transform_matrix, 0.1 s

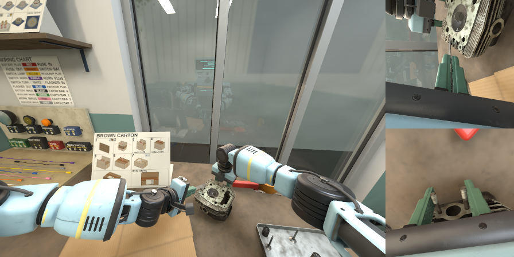R 664 -221 39, 1 1 -100, -74 -68 -2, 47. L 586 -60 133, 60 -65 -47, -31 35 -88, 1. Base. Head -7 23. Camera 204 -12 570, 91 -12 -39, -13 -99 0
right matrix: 0.676 -0.737 0.011 0.664 -0.737 -0.675 0.014 -0.221 -0.003 -0.018 -1.000 0.039; gripper: 0.047
left matrix: -0.738 -0.313 0.598 0.586 -0.675 0.348 -0.650 -0.060 -0.005 -0.884 -0.468 0.133; gripper: 0.001
base: 0.000 0.000 0.000
head: -0.129 0.403

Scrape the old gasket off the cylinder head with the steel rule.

right matrix: 0.675 -0.737 0.009 0.664 -0.737 -0.675 0.010 -0.221 -0.001 -0.013 -1.000 0.039; gripper: 0.037
left matrix: -0.742 -0.346 0.575 0.548 -0.671 0.377 -0.638 -0.023 0.004 -0.859 -0.512 0.124; gripper: 0.000
head: -0.127 0.403
